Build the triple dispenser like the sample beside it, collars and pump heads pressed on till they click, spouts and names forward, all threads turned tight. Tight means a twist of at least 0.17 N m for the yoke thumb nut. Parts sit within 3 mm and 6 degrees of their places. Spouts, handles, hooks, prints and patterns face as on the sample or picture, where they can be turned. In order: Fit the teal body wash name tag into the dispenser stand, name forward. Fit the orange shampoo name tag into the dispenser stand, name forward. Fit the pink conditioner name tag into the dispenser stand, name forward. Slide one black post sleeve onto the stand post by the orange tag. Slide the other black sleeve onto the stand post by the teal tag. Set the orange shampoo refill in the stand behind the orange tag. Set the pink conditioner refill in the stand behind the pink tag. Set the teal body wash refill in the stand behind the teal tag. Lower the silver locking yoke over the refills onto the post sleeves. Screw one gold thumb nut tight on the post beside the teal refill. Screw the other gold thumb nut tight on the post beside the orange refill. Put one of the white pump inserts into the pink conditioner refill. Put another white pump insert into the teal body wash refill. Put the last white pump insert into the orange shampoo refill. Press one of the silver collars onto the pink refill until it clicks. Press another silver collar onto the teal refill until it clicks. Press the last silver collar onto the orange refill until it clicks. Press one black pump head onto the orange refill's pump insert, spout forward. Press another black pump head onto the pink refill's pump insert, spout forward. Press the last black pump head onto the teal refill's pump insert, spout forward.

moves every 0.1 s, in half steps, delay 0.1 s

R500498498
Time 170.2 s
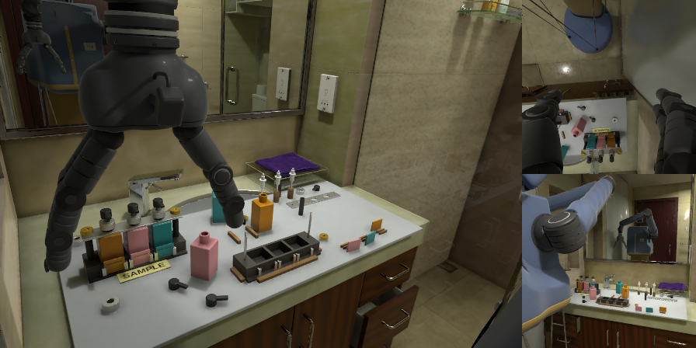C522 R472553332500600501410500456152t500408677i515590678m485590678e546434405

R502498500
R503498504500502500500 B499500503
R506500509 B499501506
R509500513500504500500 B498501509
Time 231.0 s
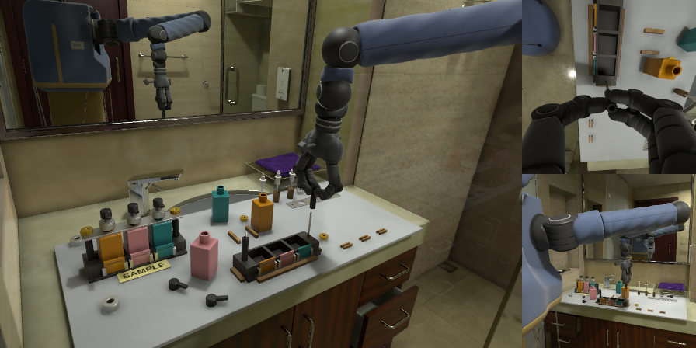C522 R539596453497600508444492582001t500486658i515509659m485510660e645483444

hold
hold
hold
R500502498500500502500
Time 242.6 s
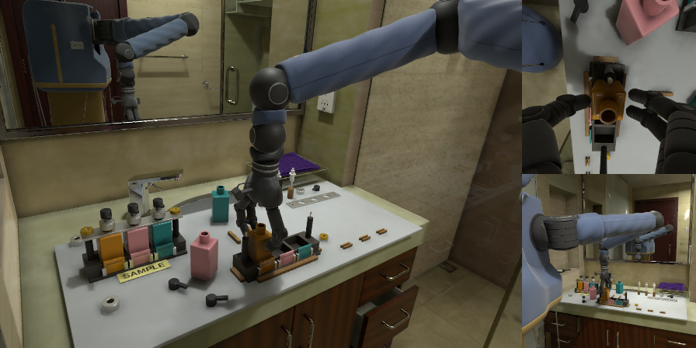C522 R504614431500600504443496582066t500456671i515545674m485545674e602487450

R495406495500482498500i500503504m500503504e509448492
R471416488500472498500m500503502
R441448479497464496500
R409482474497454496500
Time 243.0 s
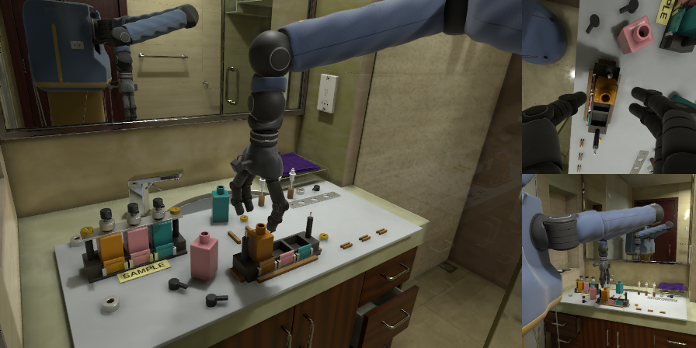C522 R499599429500600503429498570074t500451677i515548678m485547678e598478449

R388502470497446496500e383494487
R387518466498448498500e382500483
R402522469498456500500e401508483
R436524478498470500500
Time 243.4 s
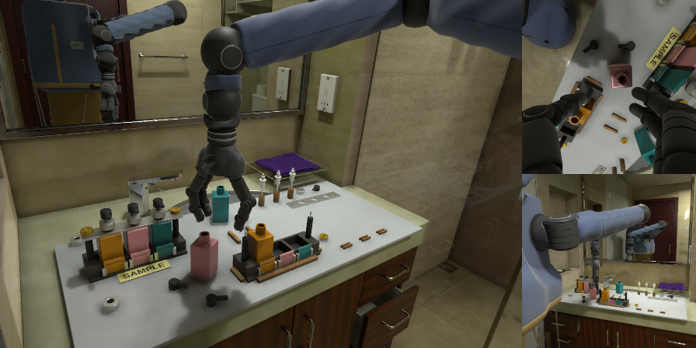C522 R476602423501600501409501540074t500451676i515548678m485547678e574477445

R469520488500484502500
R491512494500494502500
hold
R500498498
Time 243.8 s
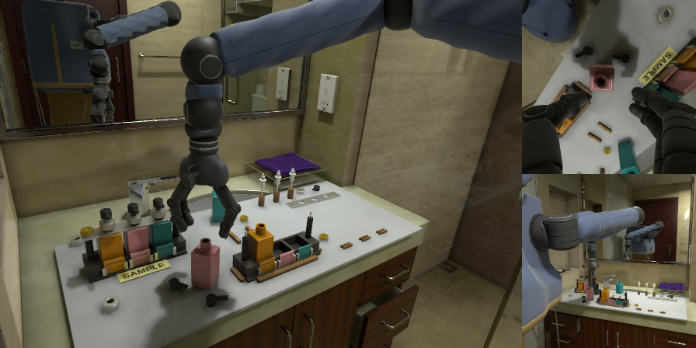C522 R472605422501600501406501533074t500451676i515548678m485547678e569479444

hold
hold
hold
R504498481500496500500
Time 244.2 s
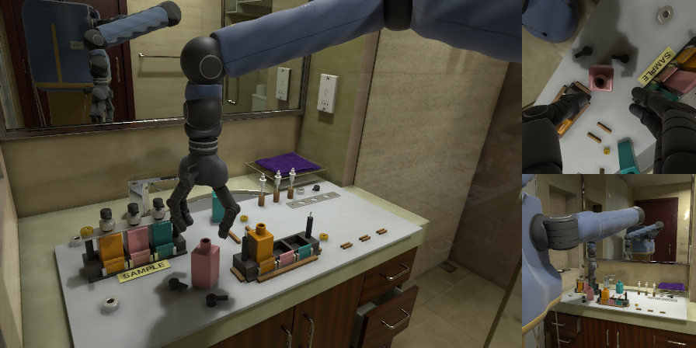C522 R472605422501600501406501533074t500451676i515548678m485547678e569479444

R507498464500494500500
R508498460500492500500
R507498466500494500500
R504498479500496500500
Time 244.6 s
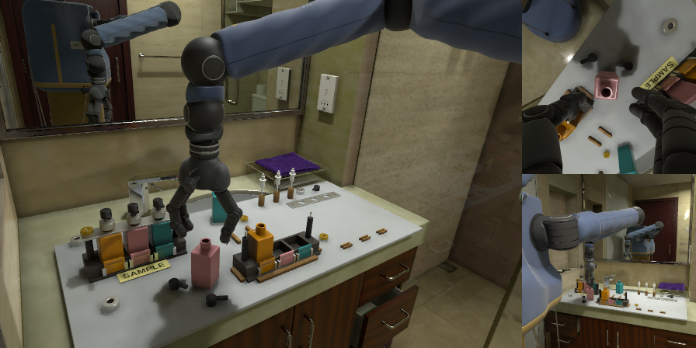C522 R473605415501600501404501529074t500451676i515548678m485547678e569479444

hold
hold
hold
R502510498t500504496i500495494m500494493
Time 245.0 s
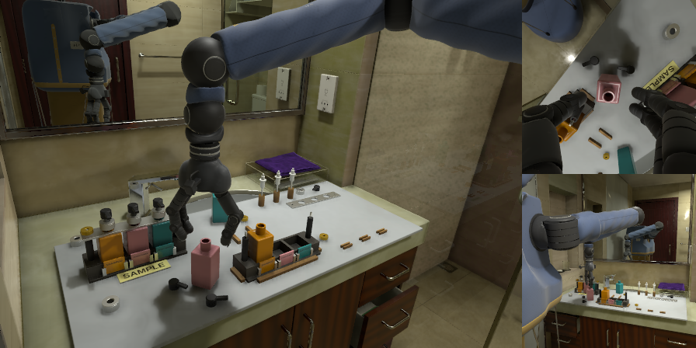C522 R473605415501600501404501528074t500451676i515548678m485547678e569479444

R502524498500502500500e496516503
R500538498500504500500t500505494i500495493m500495493e490524502
R500544498t500505493i500496493m500496493e493530504
R502544498500502500500t500505492i500496492m500496492e497534505
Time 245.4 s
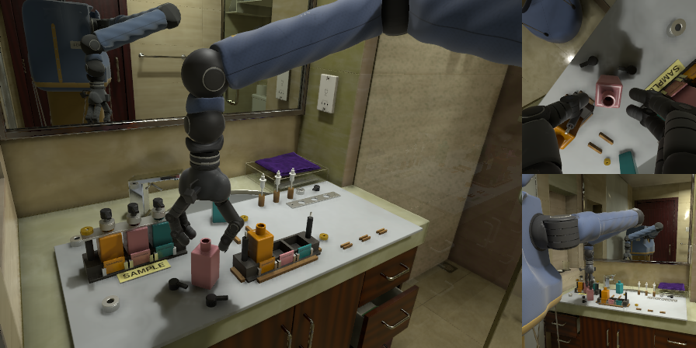C522 R473613415501600500405501530060t500457670i515540670m485540669e567483444

R502538498t500504493i500496492m500496492e495532503
R500526498502502502500i500496493m500496494e496522503
R499518496t500501497i500495496m500496497e498516502
R501508496t500502497i500495498m500495499
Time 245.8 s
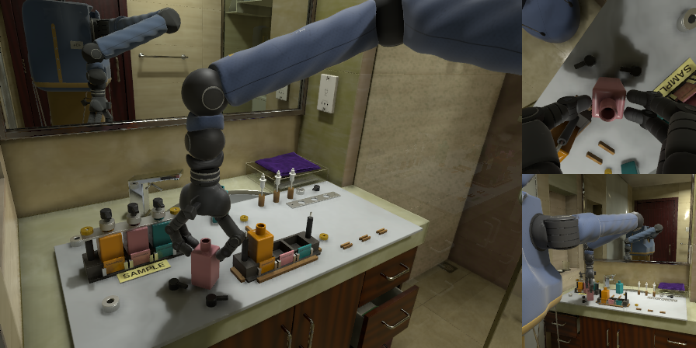C522 R474619415501600501405500531050t500462662i515535661m485534661e566488445

Rt500503496i500496499
Rt500503498i500501500m500502500
Rt500503502i500498499m500498499
R500494498t500506502i500494498m500494498
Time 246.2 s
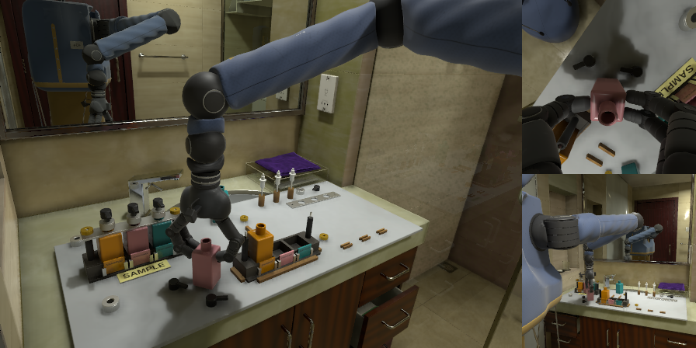C522 R474620414500600501405500531048t500463661i515533660m485533660e566488445

R500476498t500509500i500491497m500491497
R498452498500504500500
R500416498500510500500t500511493i500492497m500492497e516456497
R506388499500516500500e528440496
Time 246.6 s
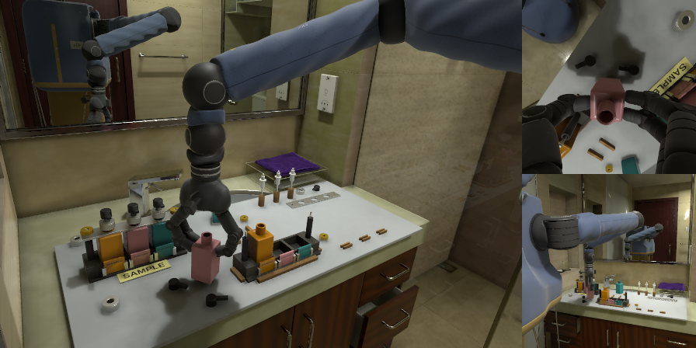C522 R474611415500600501406500534045t500464663i515531660m485531660e568483445

R524378509502520500500i500492498e549440500
R549390523502524500500t500510496e575448505
R575412540500528500500e598462509
R592432551500530500500e612474510
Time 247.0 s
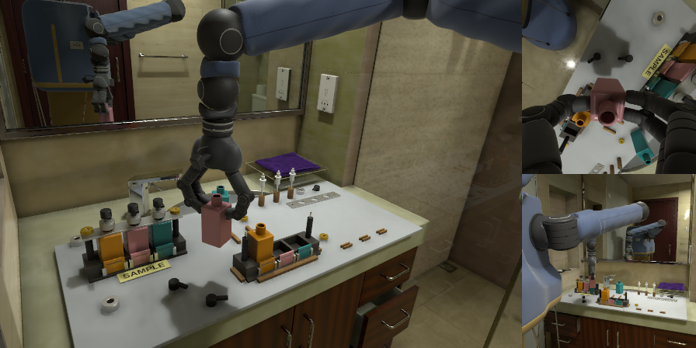C522 R483589420499600502413498550045t500464661i515531660m485531660e584471445

R603448555500530500500e620488508
R603460555502528500500e619492504
R603480555502528500500e609478494
R598504552502528500500e603488494
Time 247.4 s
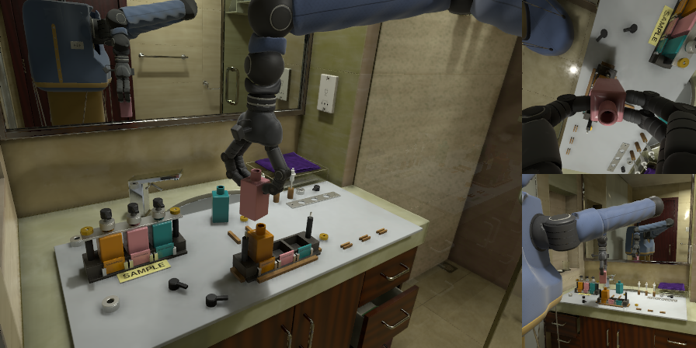C522 R505582432498600503426497567045t500464661i515531660m485531660e609468446

R578544541502526500500e576520501
R555582528502524500500e549552510
R527602515502522500500e517562515
R509596504502518502500e501560514
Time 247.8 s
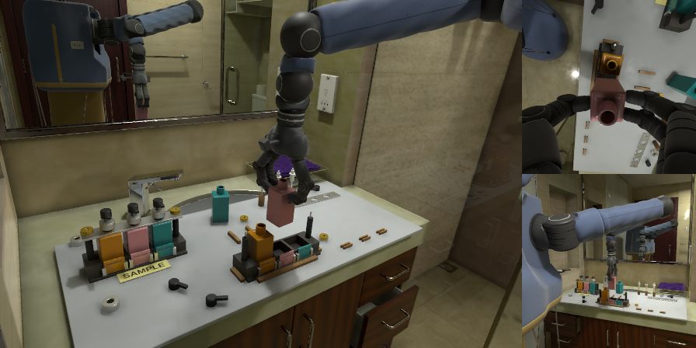C522 R517597439498600504439496579045t500464661i515531660m485531660e619475447

R502570498502512502500e496554511
R501542494e502542508
R501516494500502502500
hold
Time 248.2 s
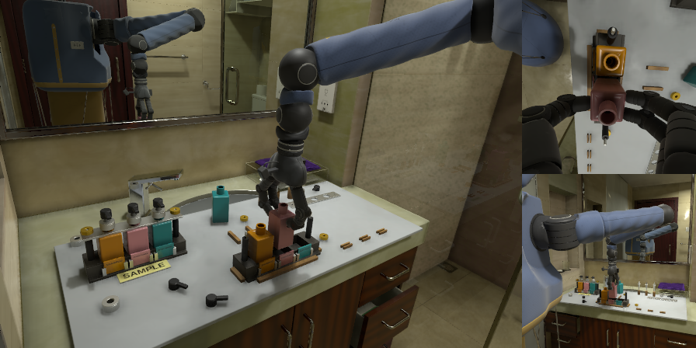C522 R517608439498600505443495582045t500464661i515531660m485531660e619483449

R500494498500500500500
hold
R500496498
R498504498498500498500
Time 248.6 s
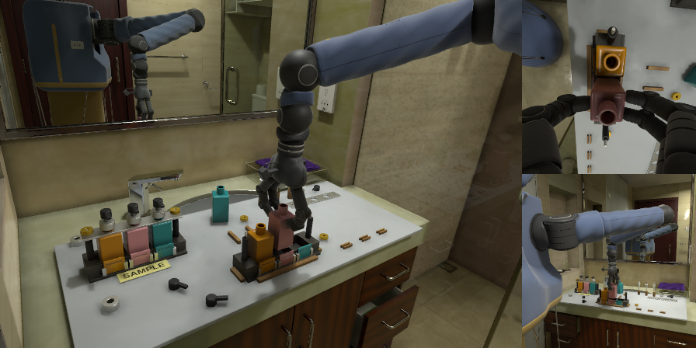C522 R517608440498600504443495582045t500464661i515531660m485531660e619483449

R498514498495500497500
R498522498
R500526498498500500500
R500526498
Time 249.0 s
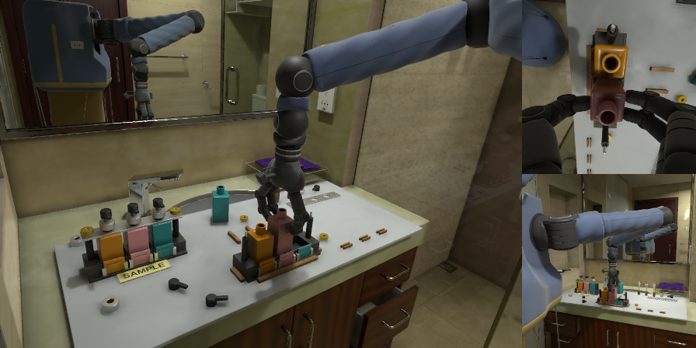C522 R517613440499600502443498582045t500464661i515531660m485531660e617486450

R502524498500500500500
R499518496
R500512498e496506501
R500504498
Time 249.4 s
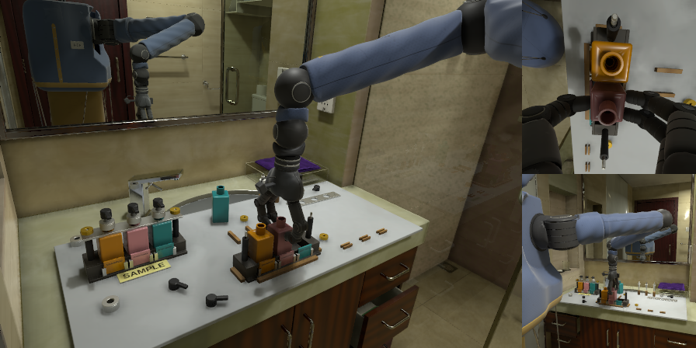C522 R517618440499600502443498582045t500464661i515531660m485531660e615488450

hold
hold
hold
Rt500505498i500496499m500496499
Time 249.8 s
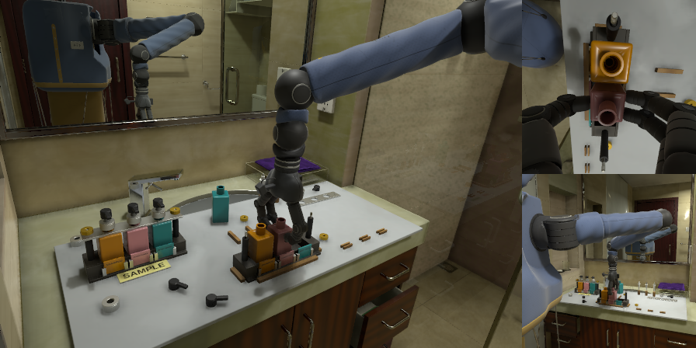C522 R517618440499600502443498582045t500464661i515531660m485531660e615488450

Rt500500501i500499500m500499500
Rt500498502i500501500m500501500
Rt500498504i500503500m500503500
Rt500497507i500504502m500504502
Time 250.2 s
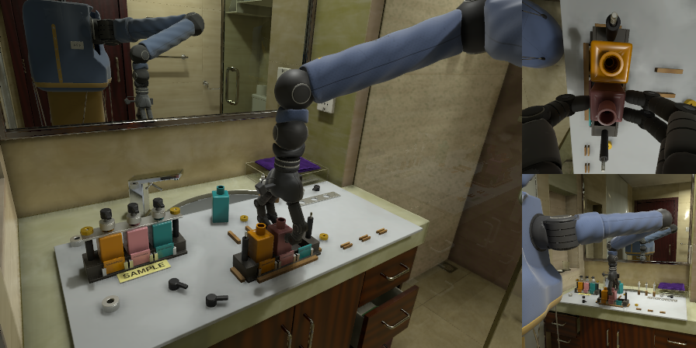C522 R517618440499600502443498582049t500461663i515532660m485532660e615488450

Rt500497506
Rt500499502i500505505m500504505
Rt500502496i500503504m500503504
hold
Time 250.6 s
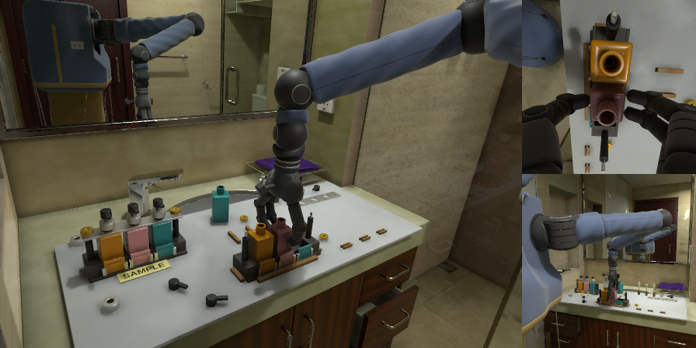C522 R517618440499600502443498582056t500459667i515538665m485537664e615488450

Rt500502496m500501501
Rt500500499
hold
hold
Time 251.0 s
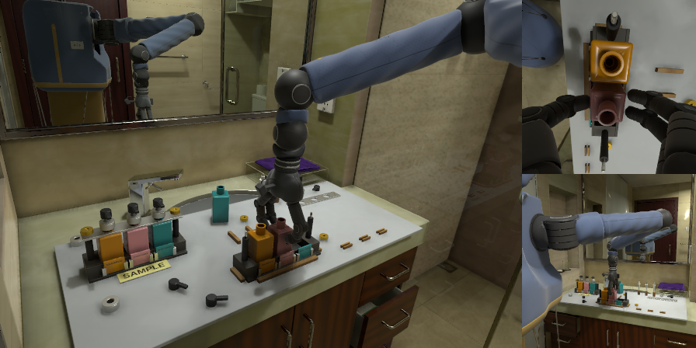C522 R517618440499600502443498582055t500461664i515538666m485538665e615488450

R500480498t500498503i500504506m500504506
R500458498500498500500t500490513i500506511m500506511
R499430496500494500500
R497412496500486500500i500506507m500506507e513456491
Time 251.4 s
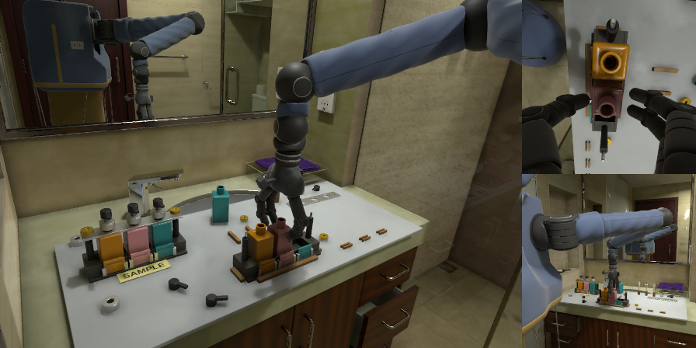C522 R517611440499600501442498581070t500452675i515544675m485544675e618485450

R486416511500478498500
R471438528500472498500
R450464555500462498500
R432484577502452498500e433486501
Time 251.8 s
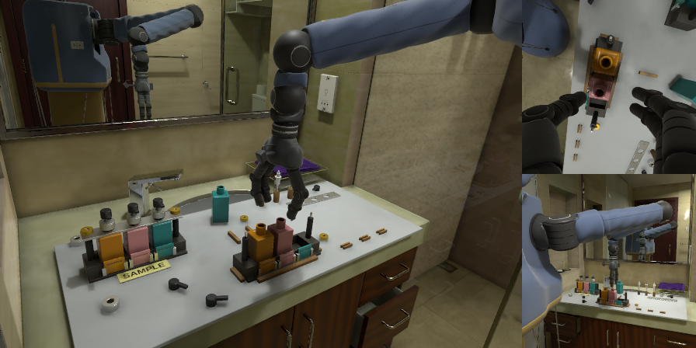C522 R511597446499600501426499568075t500450677i515548678m485548678e614477448

R423498585502444498500e416488501
R422504587502440500500e410492498
R424506587502438500500e407498496
R424506587502438500500e403502493
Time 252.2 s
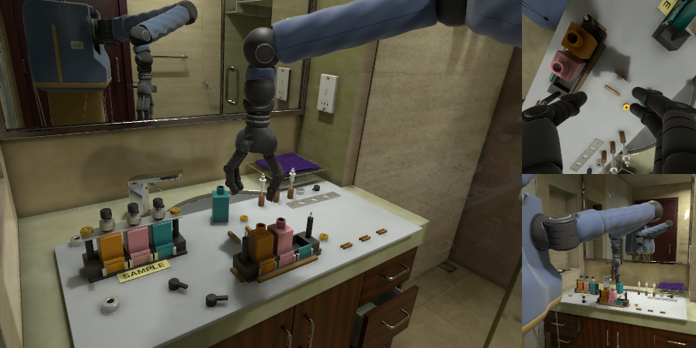C522 R495599465501600500405501531075t500451677i515548678m485548678e595475448

R423506585502442502500e398504490
R425510584502446502500e395510486
R432512575502456502500e399518486
R441516563502466500500
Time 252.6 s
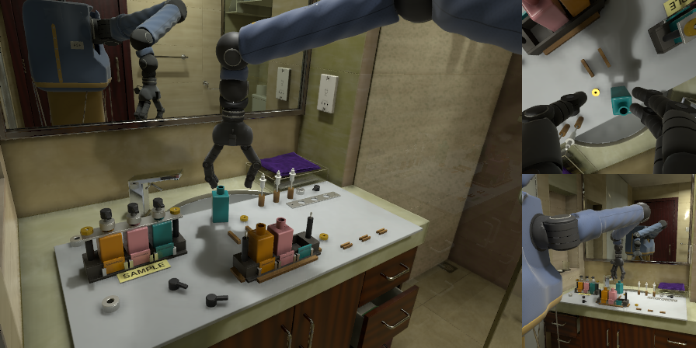C522 R479601482501600499400501493075t500451677i515548678m485548678e574475445

R460518543504476501500
R480518520504486501500e469534498
R497512507e488528502
hold
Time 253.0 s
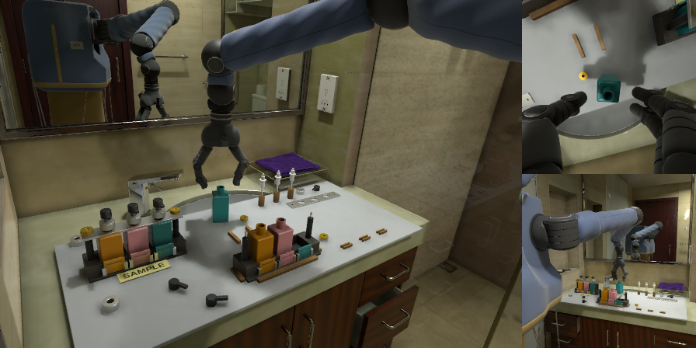C522 R474605489501600500402501481075t500451677i515548678m485548678e566480443

hold
hold
hold
hold
